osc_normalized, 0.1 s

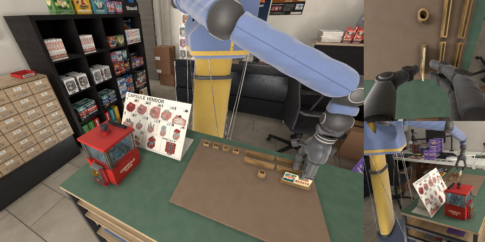R 777 258 98, -9 2 -100, -92 38 9, 22, tips 0 -23 177, 15 21 178, -15 22 178. Base. Camera 1244 -208 650, -84 -4 -55, -3 100 -2

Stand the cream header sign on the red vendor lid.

[-0.002, -0.004, -0.060, 0.004, -0.005, 0.007, 0.71, 0.000, 0.000, 0.000, 0.000, 0.000, 0.000, 0.000, 0.000, 0.000, 0.000, 0.000, 0.000]
